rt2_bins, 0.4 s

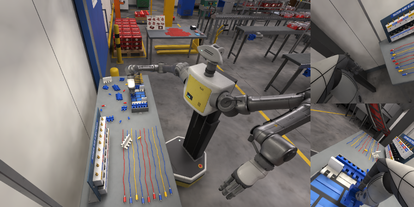R 395 -512 122, 1 3 -100, 37 93 3, 0, tips 17 40 134, 18 58 135, 7 48 68, -11 46 61. L 405 538 404, 0 0 -100, -100 0 0, 104, tips 9 10 133, 25 -112 135, 6 -113 135, -11 -113 131. Base. Camera 844 563 1066, -41 -61 -68, -86 51 5

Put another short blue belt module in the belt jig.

0 128 128 114 128 128 128 255 128 128 128 128 128 128 128 128 128 128 128 128 128 128 128 128 128 128 0 128 128 128 128 128 128 128 128 128 128 128 128 128 128 128
